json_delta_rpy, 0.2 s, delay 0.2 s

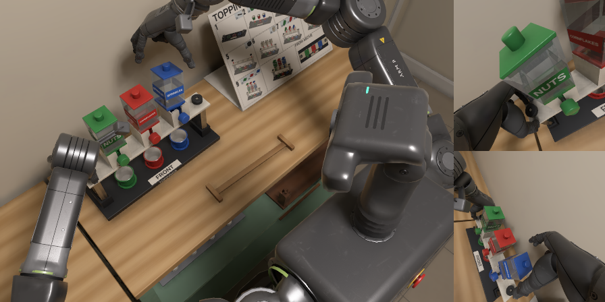R 559 27 329, 0 0 -100, 80 60 0, 96, tips 15 -12 123, 24 106 124, 6 106 126, -10 41 66, -22 39 60. L 549 283 149, 0 0 -100, -100 -3 0, 42, tips 15 -18 124, 24 -75 126, 6 -75 125, -10 -40 66, -21 -39 60. Base. Camera -15 331 905, 43 -36 -83, -65 -76 -1

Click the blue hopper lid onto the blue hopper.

{"right": {"position": {"x": 4.5, "y": -3.7, "z": -1.6}, "rotation": {"roll": 2.8, "pitch": 1.3, "yaw": -0.1}, "grip": 0.72, "thumb": {"thumb_x": 0.0, "thumb_y": 7.1, "thumb_z": 0.0}, "index": {"index_x": 0.1, "index_y": -5.7, "index_z": 0.4}, "middle": {"middle_x": 0.0, "middle_y": -6.7, "middle_z": -0.1}}}
